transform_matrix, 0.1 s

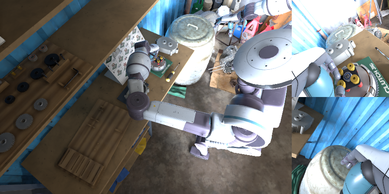R 299 -653 152, 0 0 -100, 94 -35 0, 119, tips 21 -14 152, 30 130 154, 6 130 155. L 700 -218 100, 0 1 -100, 5 100 1, 8, tips 24 -38 133, 26 -79 135, 8 -54 92. Base. Camera 324 556 1185, 23 -37 -90, -89 -44 -5
right matrix: 0.349 0.937 -0.004 0.299 0.937 -0.349 -0.003 -0.653 -0.004 -0.003 -1.000 0.152; gripper: 0.119; thumb: 0.021 -0.014 0.152; index: 0.030 0.130 0.154; middle: 0.006 0.130 0.155
left matrix: -0.999 0.049 -0.004 0.700 0.049 0.999 0.005 -0.218 0.004 0.005 -1.000 0.100; gripper: 0.008; thumb: 0.024 -0.038 0.133; index: 0.026 -0.079 0.135; middle: 0.008 -0.054 0.092
base: 0.000 0.000 0.000

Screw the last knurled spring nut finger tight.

right matrix: 0.349 0.937 -0.005 0.299 0.937 -0.350 -0.003 -0.654 -0.005 -0.003 -1.000 0.151
left matrix: -0.979 -0.206 0.000 0.700 -0.206 0.979 -0.006 -0.217 0.001 -0.006 -1.000 0.100; index: 0.026 -0.078 0.135; middle: 0.008 -0.054 0.093
